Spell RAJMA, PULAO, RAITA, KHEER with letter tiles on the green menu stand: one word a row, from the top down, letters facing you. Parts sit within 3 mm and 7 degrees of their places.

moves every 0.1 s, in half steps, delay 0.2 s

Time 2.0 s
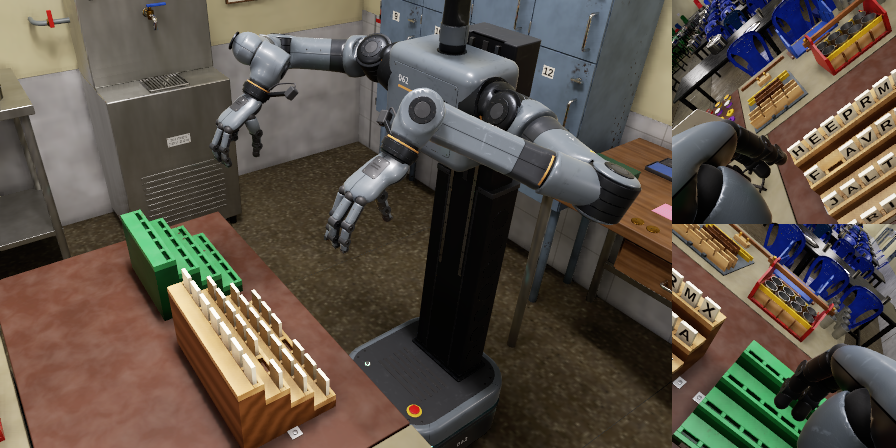C534 R446660554500600500419501442052t517511624i526579625m506580625r487540567e461631656 L511645462500600500581501558096t517513622i529394623m506393625r482393621e616631468

Rt500509500i499494500m500489500 B498500526
Rt500511500i499494500m500495500 L504500498 B497500540
R505498496t500502499 L507500498 B496500551
Rt501510497i499493498m500494498r500500498 B495500560
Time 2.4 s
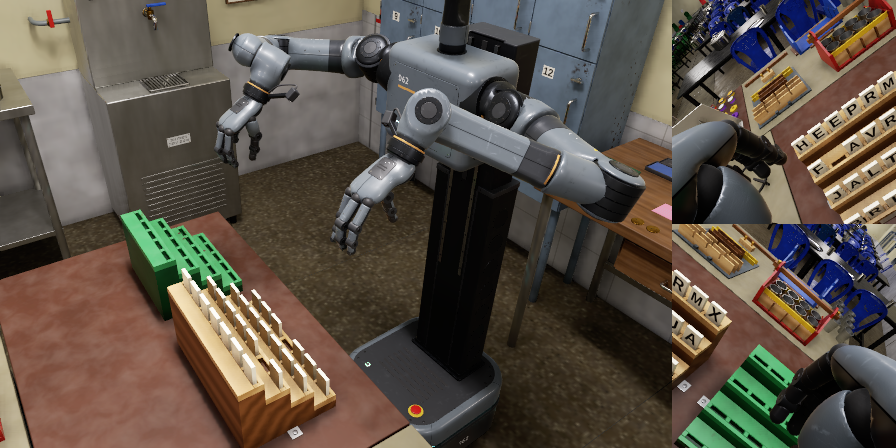C534 R448661548501600500422501438028t517522624i525566625m506565625r487540567e458631648 L518645460500600499578501562096t517513622i529394623m506393625r482393621e625631472

Rt500502500i500499500m500498500r500501500 B494500567
R500500500t500503500i500501500 L502498501 B493500573
Rt499501501m500502501r500500501 B493500575
Rt500508498i500496499m500496499r500500499 B494500576
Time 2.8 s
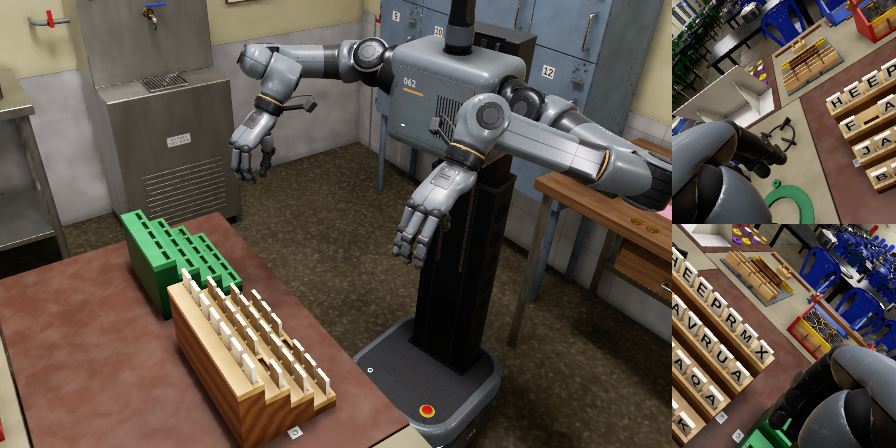C534 R461660526500600501435501424017t517529623i525562624m506562624r487540566e451631625 L546645452500600500565500576096t517513622i529394623m506393625r482393621e650631485

R503498500t500501500i500501500m500501500r500499500 B494500574
Ri500501500 B494500569
B495500563
B496500553
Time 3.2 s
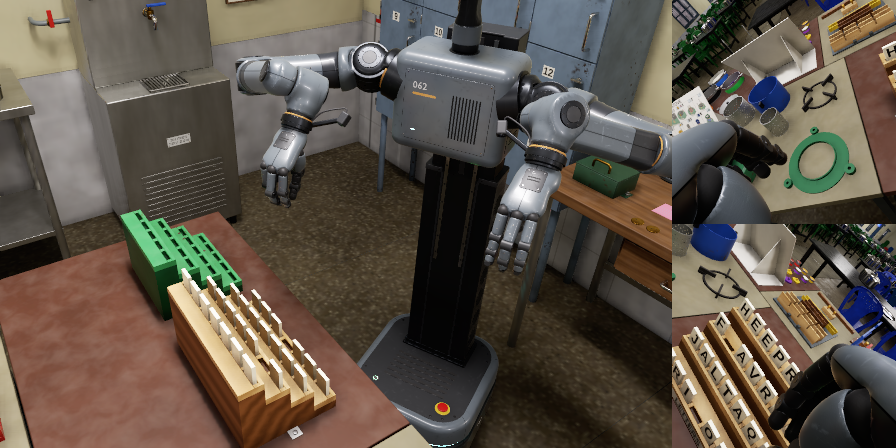C534 R481660503500600501453501412013t517532623i525562624m506562624r487540566e450631598 L581645451500600499547501588096t517513622i529394623m506393625r482393621e675631506

B496500541
R496500502 L496500499 B497500529
B498500516
R494500501 L496500499
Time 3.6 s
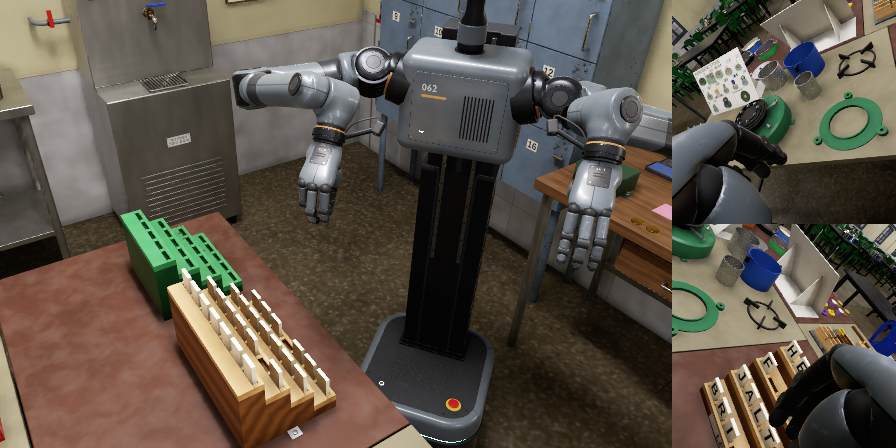C534 R499660491500600501468501405017t517530623i525563624m506564625r487540567e451631582 L605645454500600499532501595096t517513622i529394623m506393625r482393621e687631521

hold
R497502500
hold
hold
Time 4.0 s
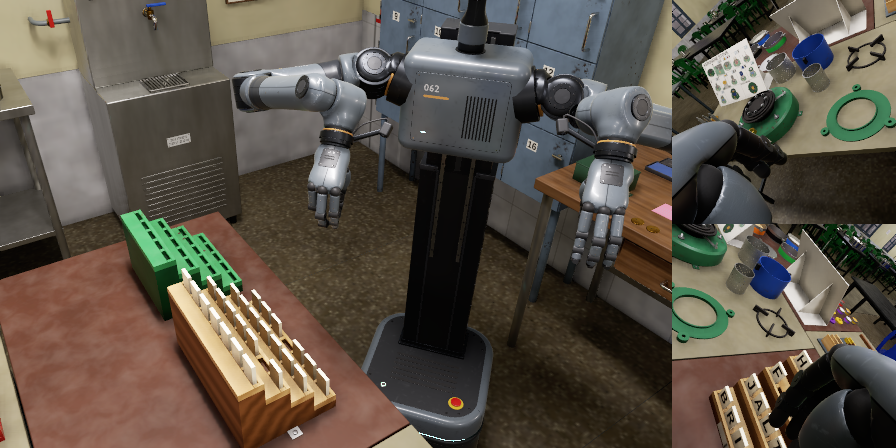C534 R499660490500600501469501405017t517530623i525563624m506564625r487540567e452631582 L606645455500600499531501595096t517513622i529394623m506393625r482393621e687631522

hold
hold
R506502499501500496500
R517504500498500489500
